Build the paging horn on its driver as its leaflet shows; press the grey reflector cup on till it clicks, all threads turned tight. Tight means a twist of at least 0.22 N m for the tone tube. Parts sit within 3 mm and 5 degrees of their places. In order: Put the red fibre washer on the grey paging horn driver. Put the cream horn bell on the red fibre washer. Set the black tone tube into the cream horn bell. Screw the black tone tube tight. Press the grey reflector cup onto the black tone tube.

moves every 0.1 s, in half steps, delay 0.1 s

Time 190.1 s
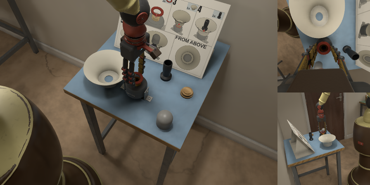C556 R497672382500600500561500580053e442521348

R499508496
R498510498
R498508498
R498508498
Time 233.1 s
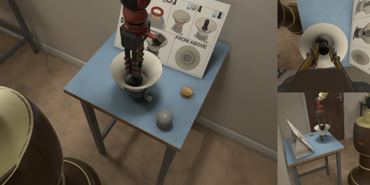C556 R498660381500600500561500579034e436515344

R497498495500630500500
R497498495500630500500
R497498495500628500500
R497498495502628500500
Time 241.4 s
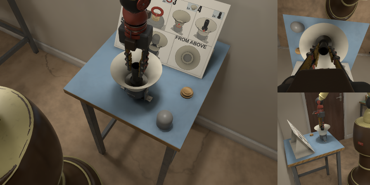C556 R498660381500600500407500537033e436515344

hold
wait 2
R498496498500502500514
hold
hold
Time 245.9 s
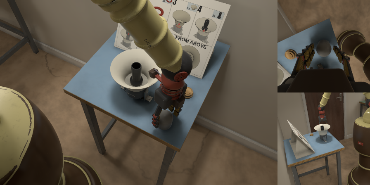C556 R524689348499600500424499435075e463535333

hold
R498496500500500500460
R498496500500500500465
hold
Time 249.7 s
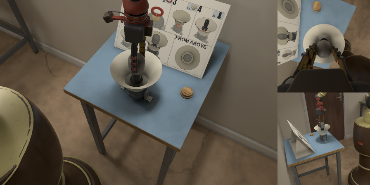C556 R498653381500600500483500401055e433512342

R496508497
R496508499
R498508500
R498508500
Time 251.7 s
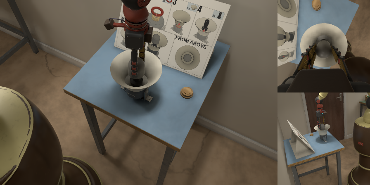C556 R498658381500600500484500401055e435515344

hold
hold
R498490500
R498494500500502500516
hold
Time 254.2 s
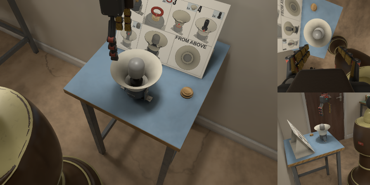C556 R486623373501600500483500401109e409499328

hold
hold
hold
hold
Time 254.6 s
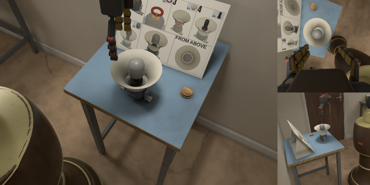C556 R486623373500600500483500401109e409499328

hold
hold
hold
hold
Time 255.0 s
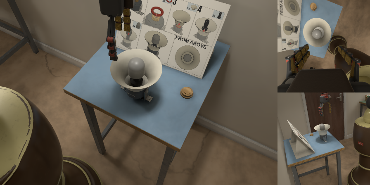C556 R486623373500600500483500401109e409499328

hold
hold
hold
hold
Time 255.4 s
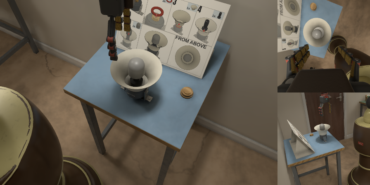C556 R486623373500600500483500401109e409499328

done
